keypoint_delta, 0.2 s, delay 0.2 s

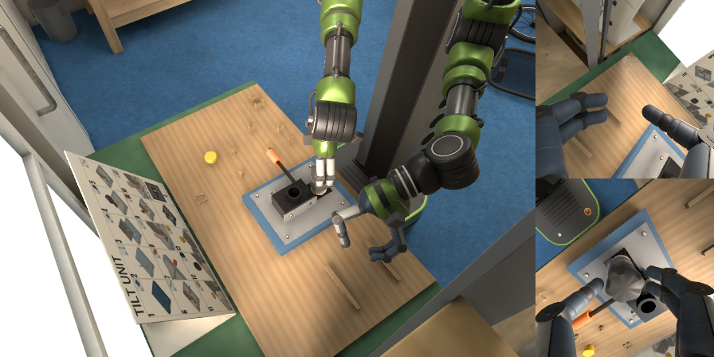R 102 766 530, 1 99 -10, 5 -10 -99, 56, tips 0 -37 145, 12 36 146, -12 36 146. L 146 683 283, -37 76 -54, -93 -24 29, 40, tips 0 29 130, 12 -28 130, -12 -28 131. Base. Camera 886, -3 83 56, 100 4 0

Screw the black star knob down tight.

R492500496453500476581499543t500500500i500500500m500500500 L500500500504501499496499502t500500500i500500500m500500500 B500500500
